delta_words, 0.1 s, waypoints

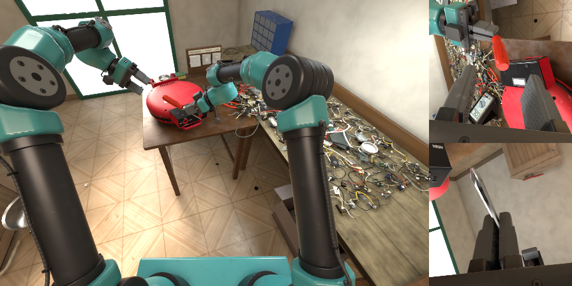R -116 499 638, -85 53 2, -12 -15 -98, 3. L -284 375 633, 74 67 -5, -66 75 6, 52. Camera 739, 0 75 66, 100 0 0

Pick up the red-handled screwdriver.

R right 16 up 2 away 1 tipaway 5 ccw 1 tipleft 6 close 3 L right 21 up 2 away 6 tipaway 0
